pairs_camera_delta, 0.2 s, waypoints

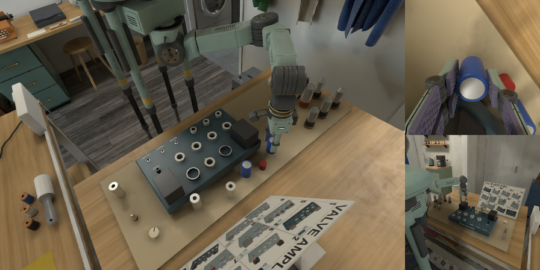R 229 24 694, 12 62 77, -7 78 -62, 33. Base. Camera 655, -12 -62 -77

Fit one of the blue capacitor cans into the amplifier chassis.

position x=-13 y=-30 z=-38 rotation rx=+0.1 ry=+0.0 rz=+0.0 grip=-9 | base forward=+0 left=+0 turn_left=+0.0
